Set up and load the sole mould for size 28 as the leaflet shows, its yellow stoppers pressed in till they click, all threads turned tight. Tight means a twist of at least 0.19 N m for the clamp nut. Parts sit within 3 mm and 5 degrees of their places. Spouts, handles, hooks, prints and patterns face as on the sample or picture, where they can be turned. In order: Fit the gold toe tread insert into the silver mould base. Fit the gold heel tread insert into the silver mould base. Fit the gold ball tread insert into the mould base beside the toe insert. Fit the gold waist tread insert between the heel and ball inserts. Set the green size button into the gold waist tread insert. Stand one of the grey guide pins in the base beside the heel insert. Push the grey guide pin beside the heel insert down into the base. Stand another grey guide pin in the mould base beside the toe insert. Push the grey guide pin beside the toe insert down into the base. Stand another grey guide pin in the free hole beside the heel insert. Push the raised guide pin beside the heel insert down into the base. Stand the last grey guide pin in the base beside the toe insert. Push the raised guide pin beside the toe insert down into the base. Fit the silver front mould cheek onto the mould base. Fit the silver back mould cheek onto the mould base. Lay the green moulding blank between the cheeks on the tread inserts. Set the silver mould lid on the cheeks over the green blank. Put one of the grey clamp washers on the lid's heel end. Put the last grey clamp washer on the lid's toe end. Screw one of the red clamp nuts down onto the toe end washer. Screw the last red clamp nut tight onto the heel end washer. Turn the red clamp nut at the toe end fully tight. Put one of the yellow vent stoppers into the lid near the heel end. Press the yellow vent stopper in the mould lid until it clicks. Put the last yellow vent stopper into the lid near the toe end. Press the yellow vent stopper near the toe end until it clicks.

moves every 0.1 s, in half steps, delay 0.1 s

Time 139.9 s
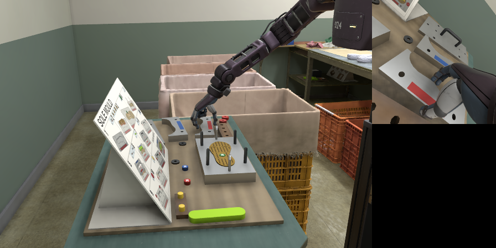C520 R518611555514599500401514501054t512506604i520573605m505573605r491534555l482533550e589526564

hold
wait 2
Rt501506500i500494500m500495500
hold
Rm500495500
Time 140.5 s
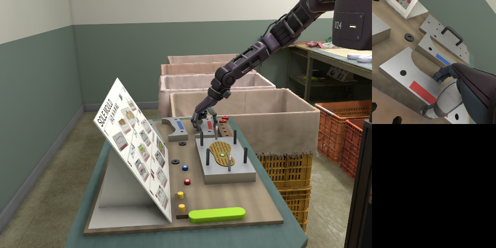C520 R518611554514599501401514501049t512508604i520570605m505570605r491534555l482533550e589527564

Rt500505500i500500501m500495500
Rt500499500m500495500
Rt500499500m500495500
Rt500508499i500495499m500497499
